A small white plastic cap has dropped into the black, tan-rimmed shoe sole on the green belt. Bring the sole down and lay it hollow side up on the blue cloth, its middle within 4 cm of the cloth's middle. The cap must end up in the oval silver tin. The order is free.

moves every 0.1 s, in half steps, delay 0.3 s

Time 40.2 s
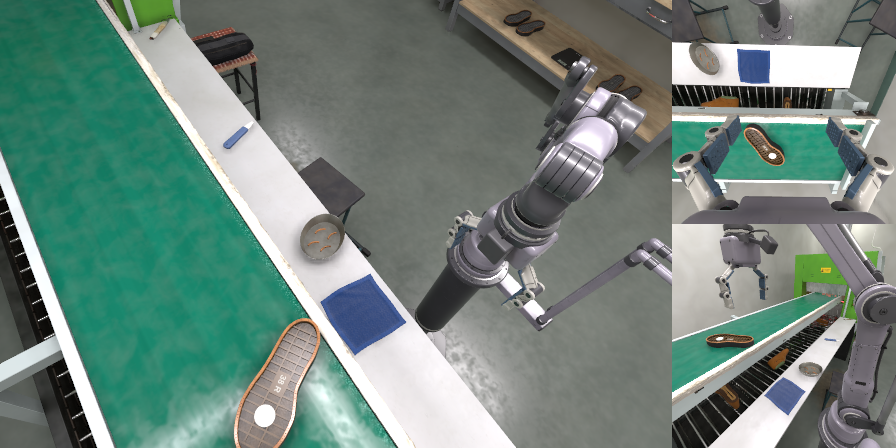C557 R566640321500600500558500418106

hold
R490510498498498502500
R474522496494494506500
R454538492490488512500
R436552488486484516500
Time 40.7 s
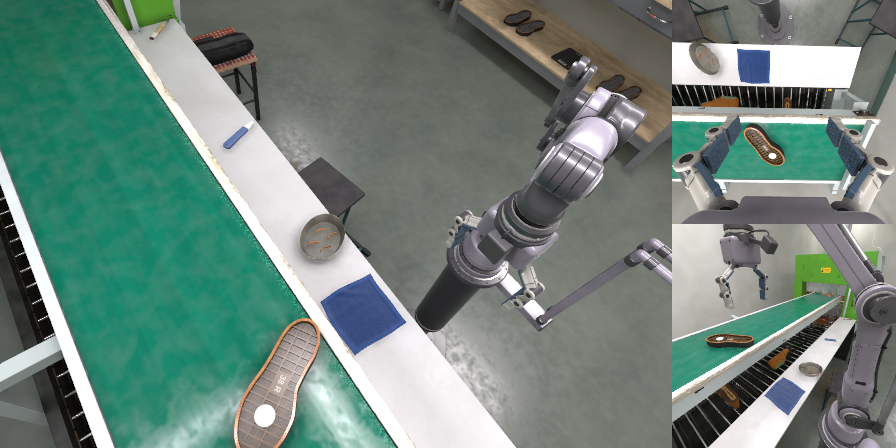C557 R565640321500600500558500418106

R428560488484484518500
R424562488484482520500
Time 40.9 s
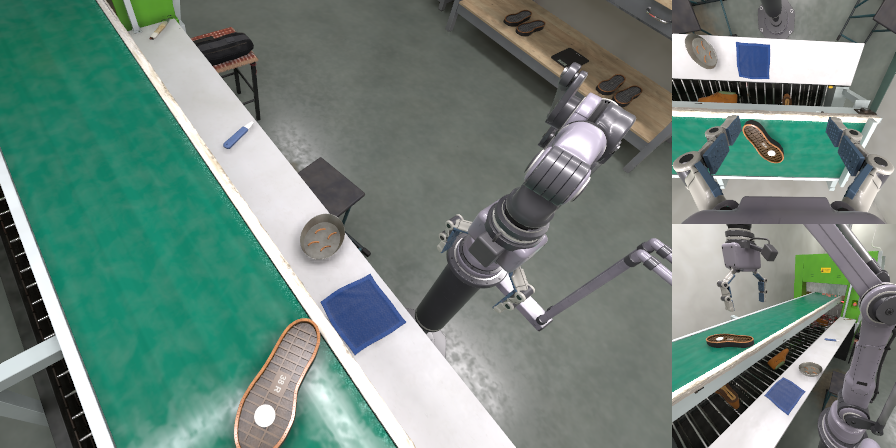C557 R562643320497600497560500420106

R422562486482482520500
R424562486482482518500
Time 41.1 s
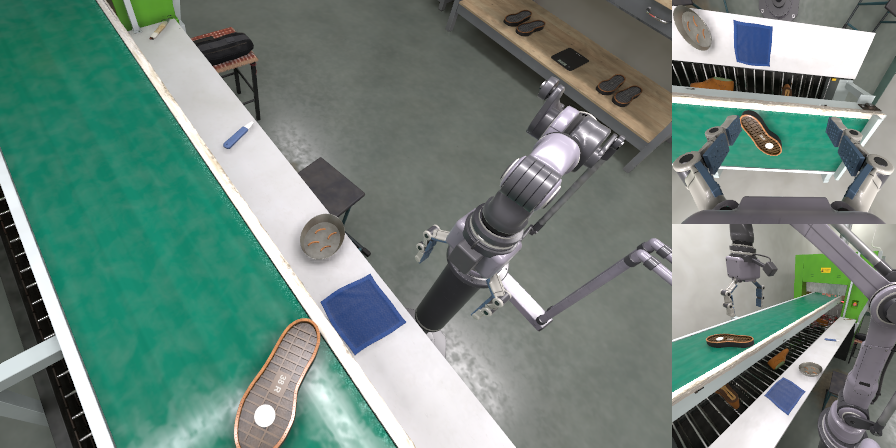C557 R556648319492599493564499423106

R424564486480482518500
R422564486480482518500
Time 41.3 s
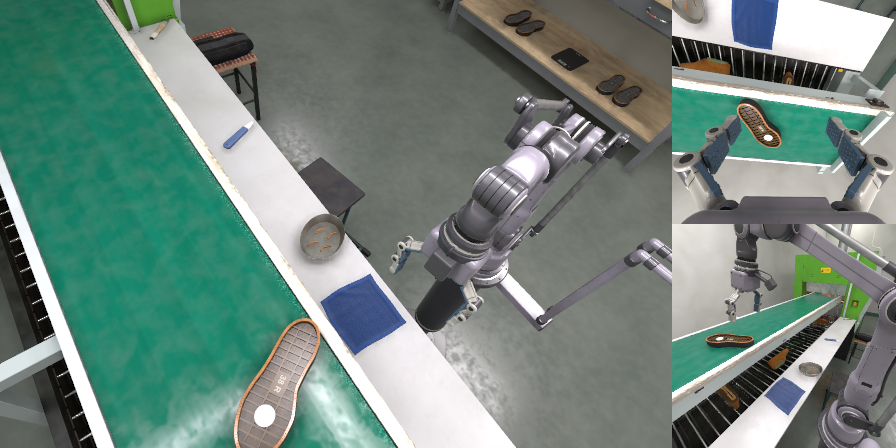C557 R545656317484597484571500429106

R424562488480482518500
R424562486480482516500
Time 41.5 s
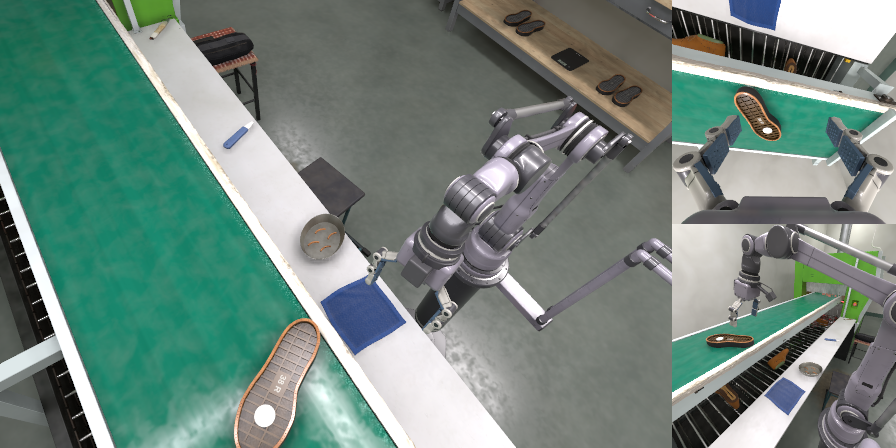C557 R537664316480595476575499434106

R424562486478482514500
R424562486478482514500
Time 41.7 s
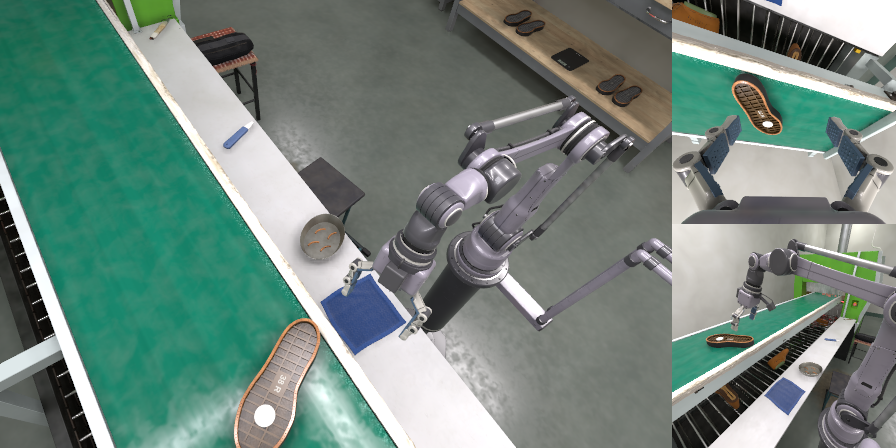C557 R528671314475591467580500440106

R426560486478482514500
R430558488480482512500
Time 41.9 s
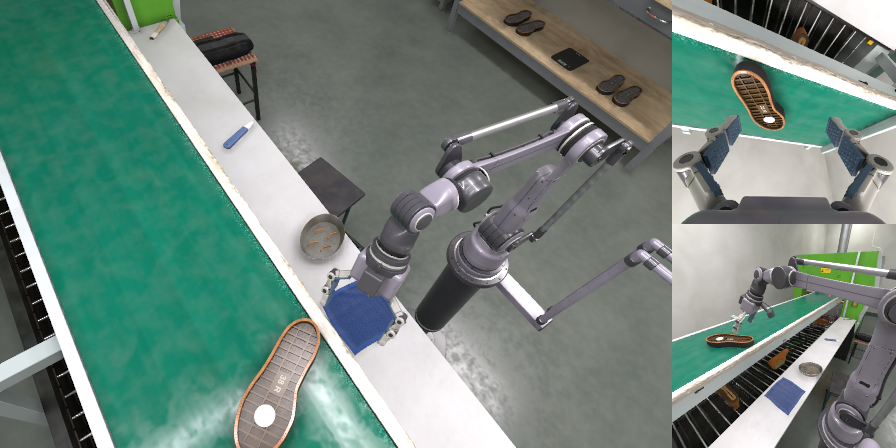C557 R520678313473587458584500446106

R440548490482486508500
R456536492486490506500
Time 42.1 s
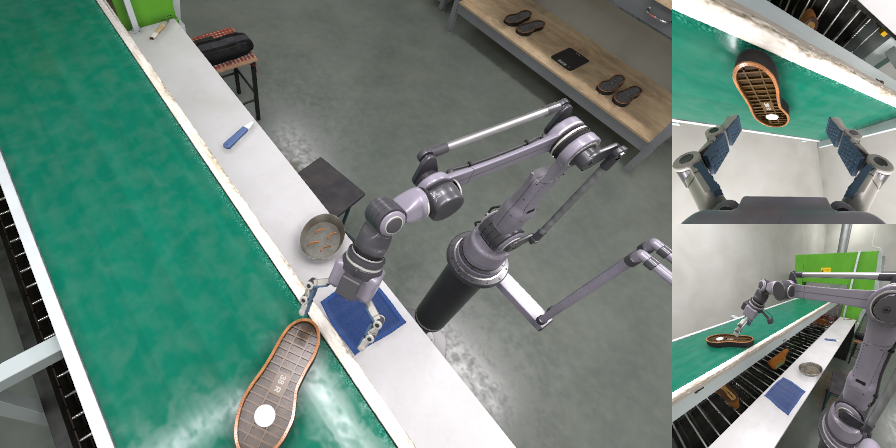C557 R511685311472581449588500452106

R474522496492494504500
R490508498498498502500
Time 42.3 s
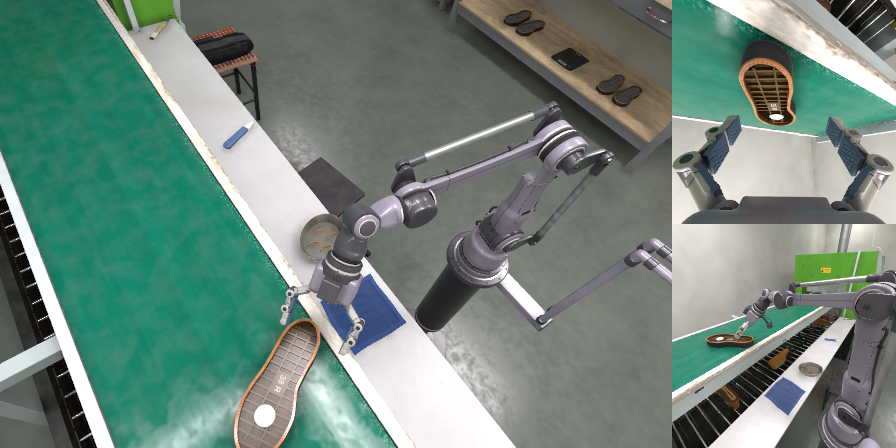C557 R504691310472576441591500458106

R498502500
hold
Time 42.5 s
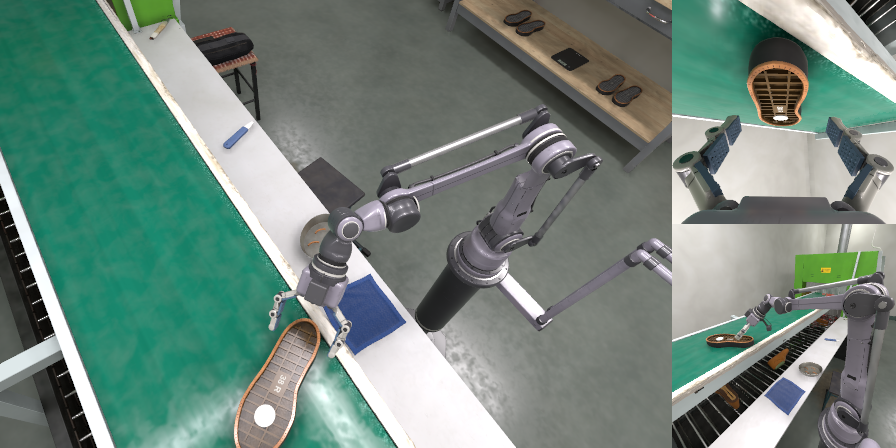C557 R500695309473572436592500461106

hold
R490514486
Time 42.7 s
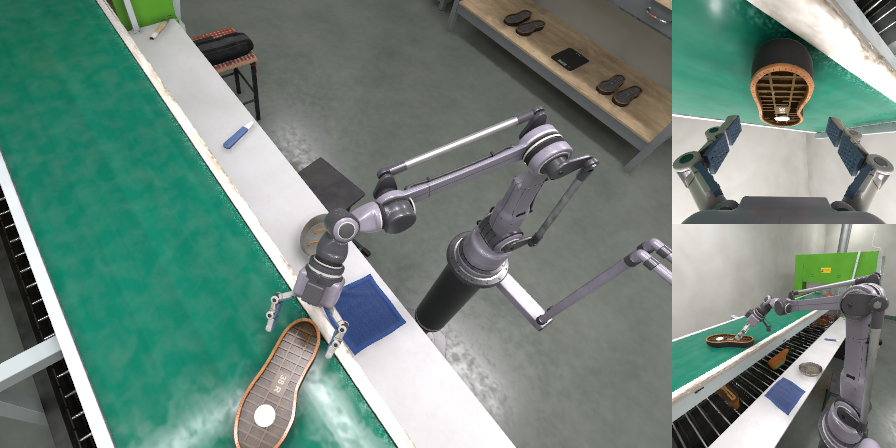C557 R499695309473572436592500461106

R478530470
R476540462
R478544460
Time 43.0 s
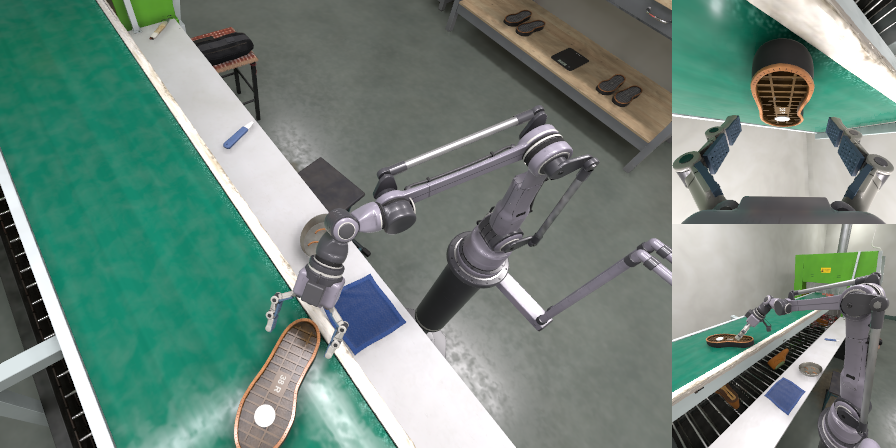C557 R499695309473572436592500461106

R482542464
R488534470
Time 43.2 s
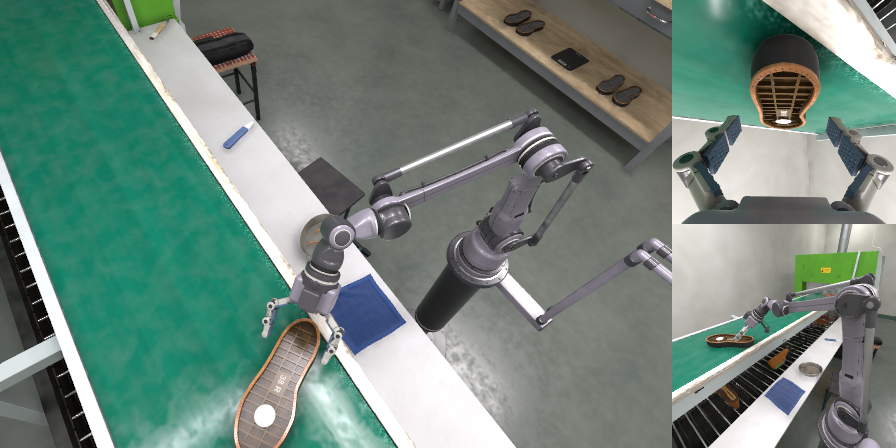C557 R497698306473572436592500461106

R494518484
R498506494
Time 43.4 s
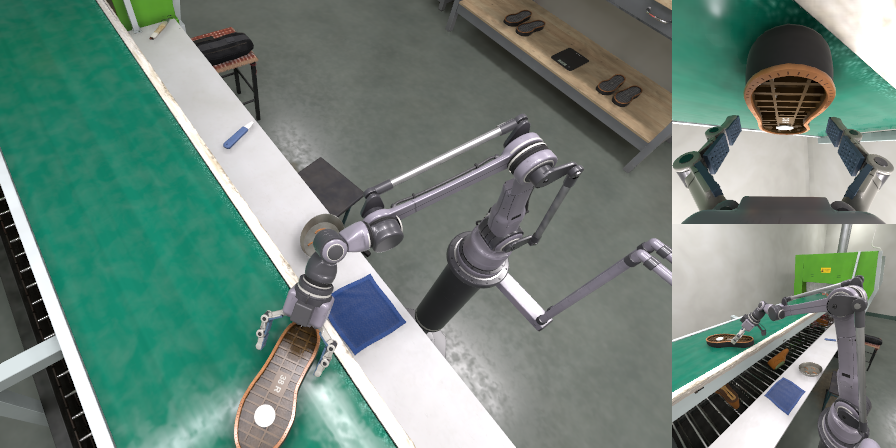C557 R494703302473572436592500461106

hold
R500500500500500500460
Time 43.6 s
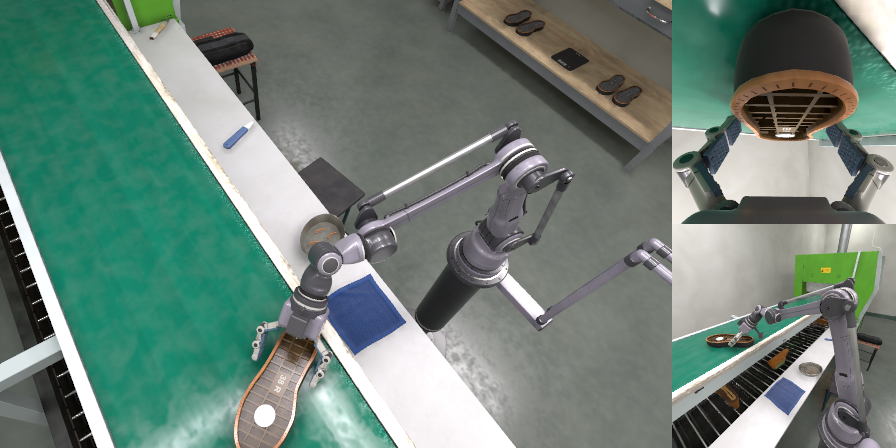C557 R493707298473572436592500461106

R500500500500500500460
R500500500500500500460
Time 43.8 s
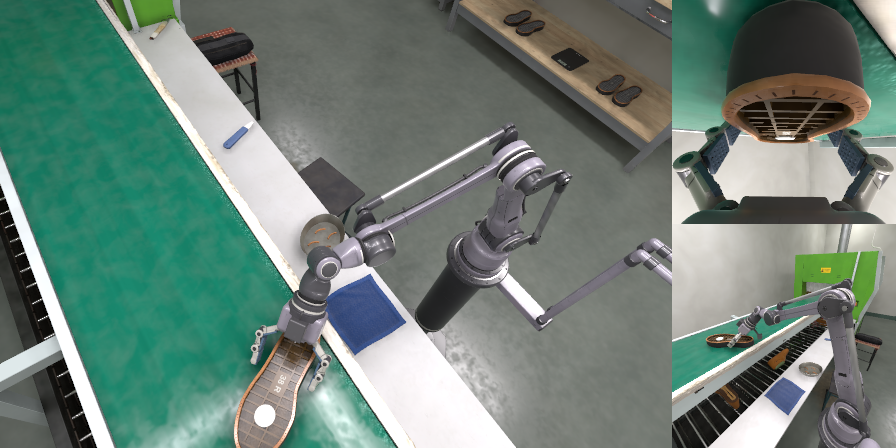C557 R492708297473572436592500461106

R500500500500500500461
hold
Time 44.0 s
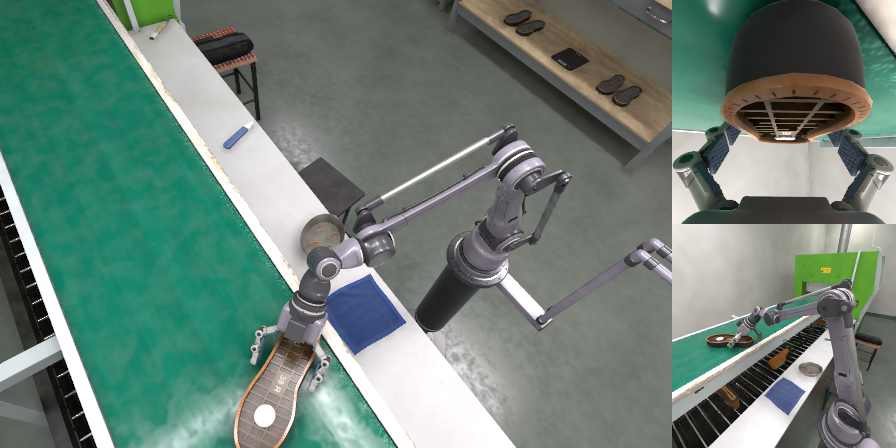C557 R492708297473572436592500461105

R500502500
hold
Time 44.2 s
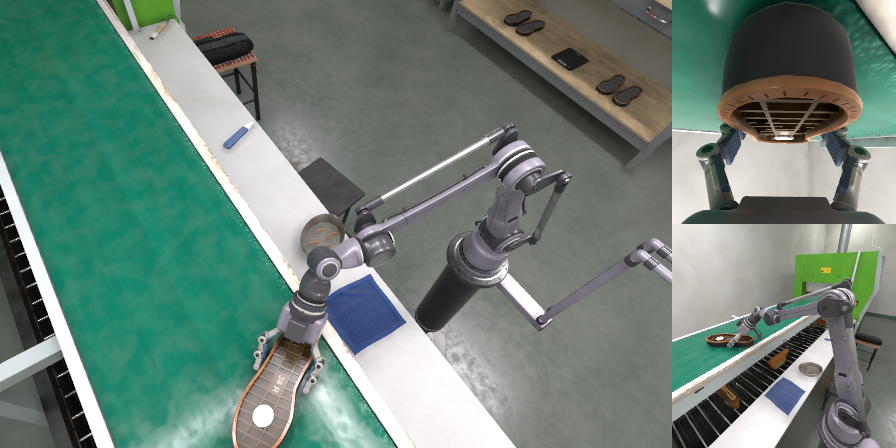C557 R492708297473572436592500461086

hold
R508482506
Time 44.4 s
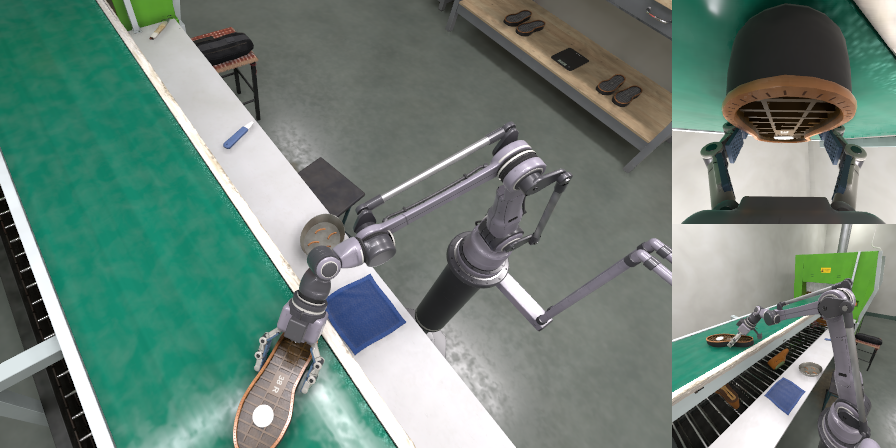C557 R492708298473572436592500461084

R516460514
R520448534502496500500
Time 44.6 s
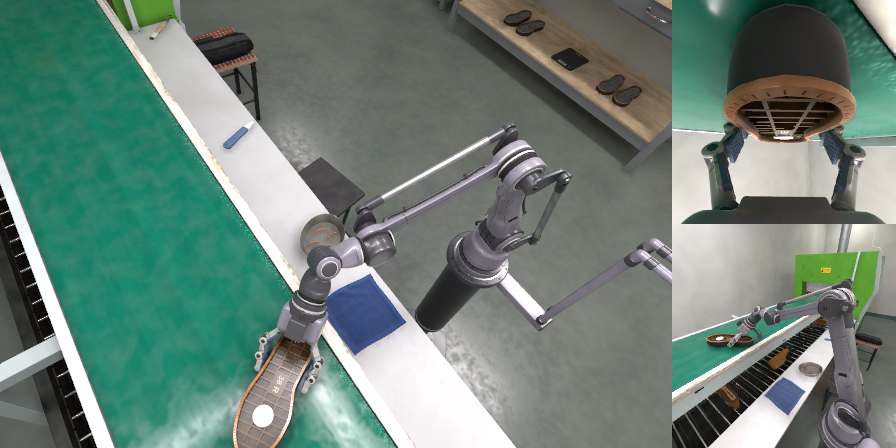C557 R492708298473572436592500461083

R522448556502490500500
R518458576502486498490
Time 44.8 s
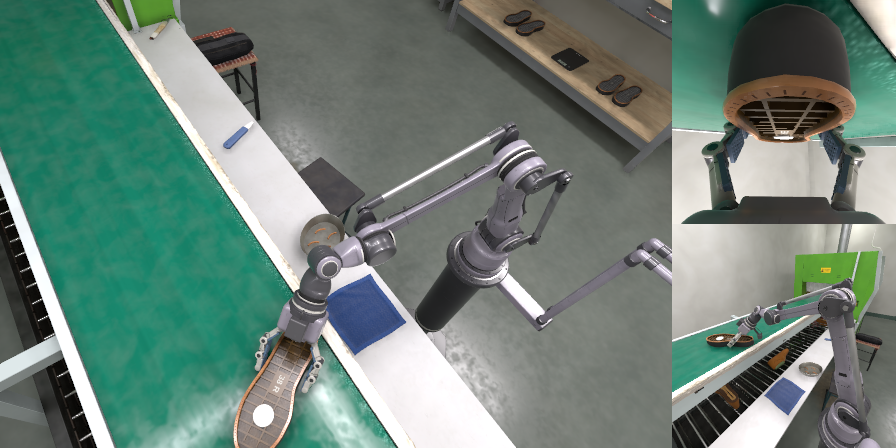C557 R493706298473572436592500461083

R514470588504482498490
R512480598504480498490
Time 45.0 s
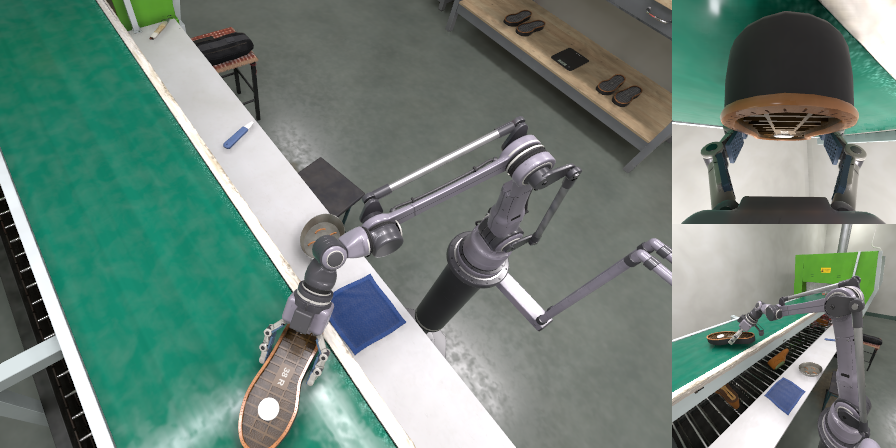C557 R495701301474573437593500462085

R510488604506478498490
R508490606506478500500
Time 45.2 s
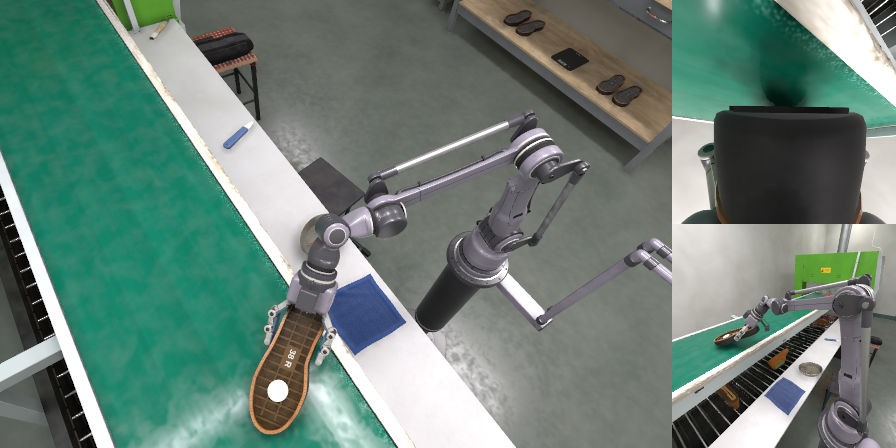C557 R497696310478574436594500467087

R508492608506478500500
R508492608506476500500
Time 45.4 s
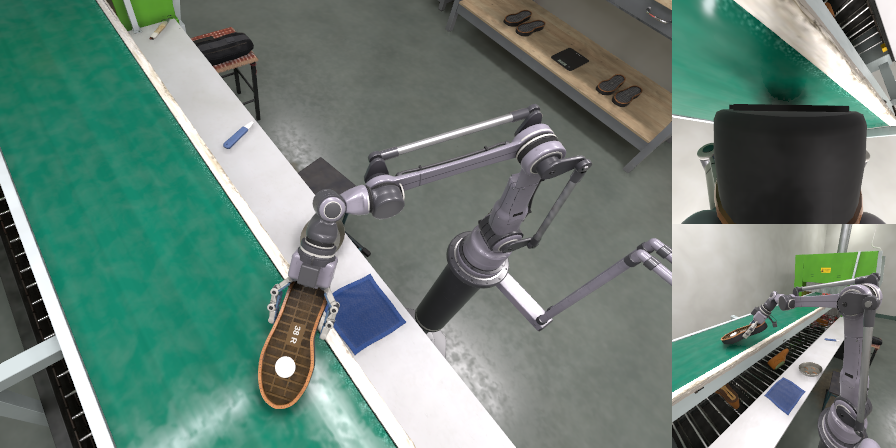C557 R499694320483575436597500475087

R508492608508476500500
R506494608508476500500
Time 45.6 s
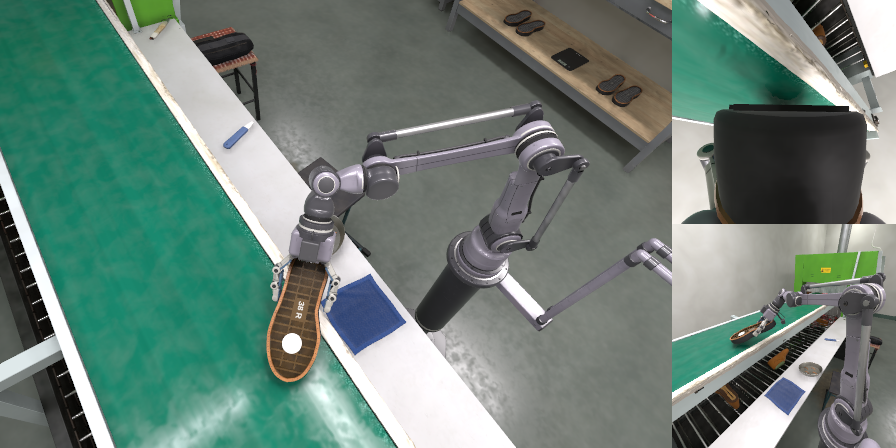C557 R500693332489576436599500483087

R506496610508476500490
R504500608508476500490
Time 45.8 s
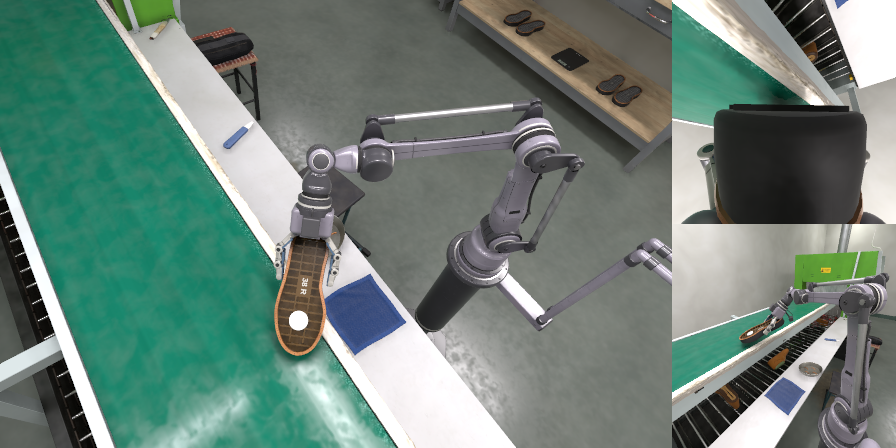C557 R501692344495578437600500492086

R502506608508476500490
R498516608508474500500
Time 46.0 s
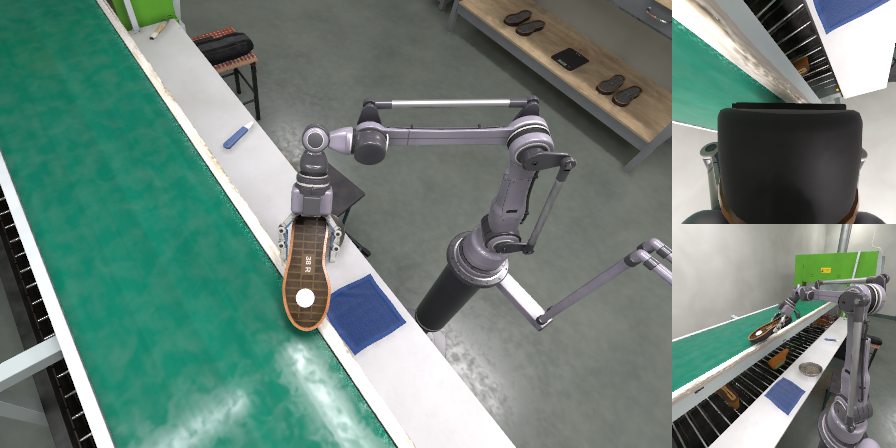C557 R502691356500580439600501501084

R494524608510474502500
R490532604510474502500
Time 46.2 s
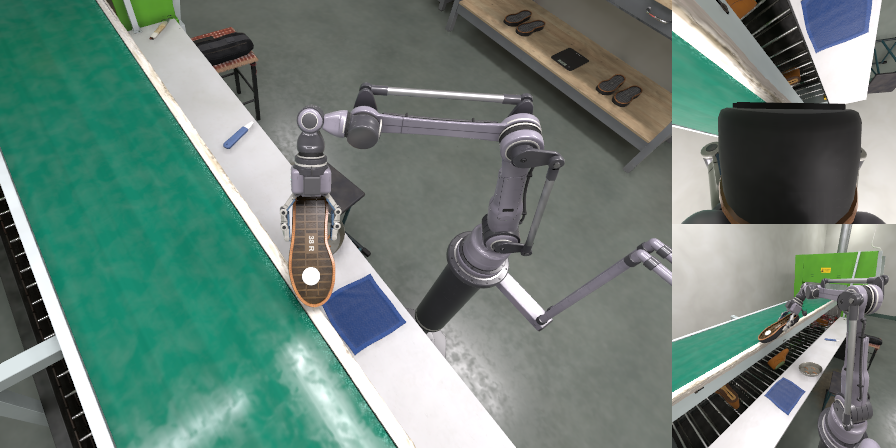C557 R503691368506581442599500510083

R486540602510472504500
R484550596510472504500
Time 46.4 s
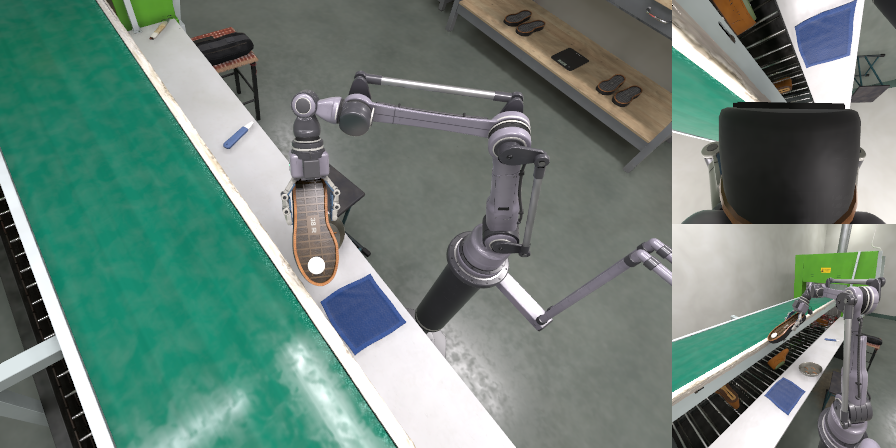C557 R503692380511583445598500520083

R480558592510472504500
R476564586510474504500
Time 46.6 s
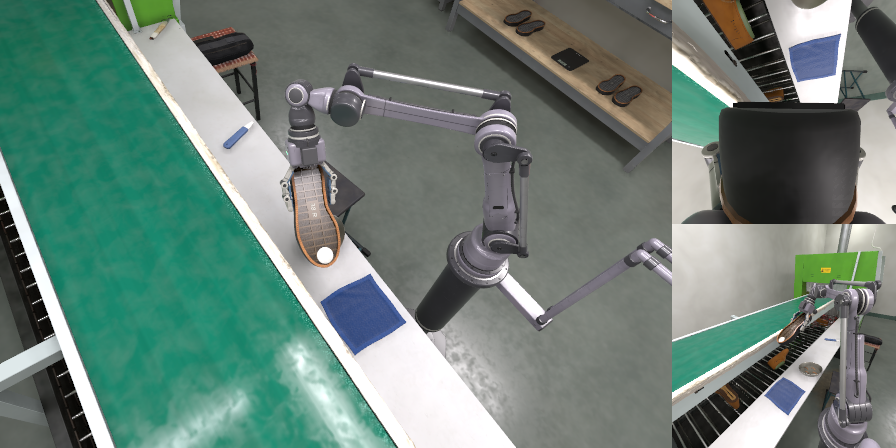C557 R502696391516585449595500530083

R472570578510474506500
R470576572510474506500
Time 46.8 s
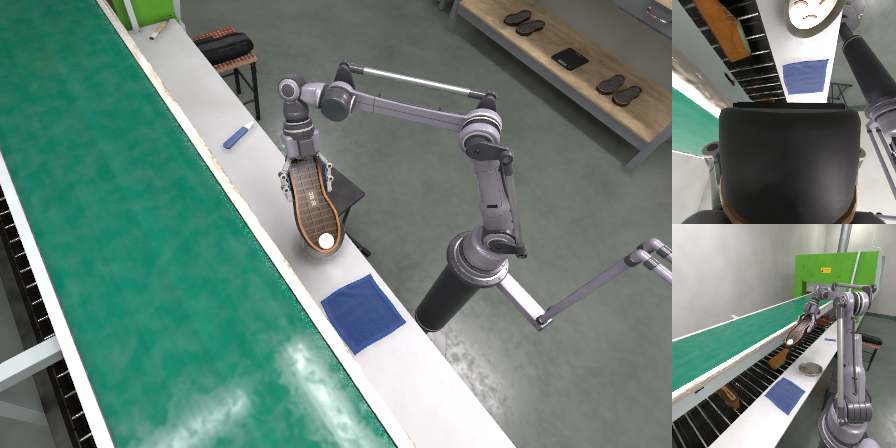C557 R500701402520587454592500540083

R468580566508476506500
R468582558508476506500
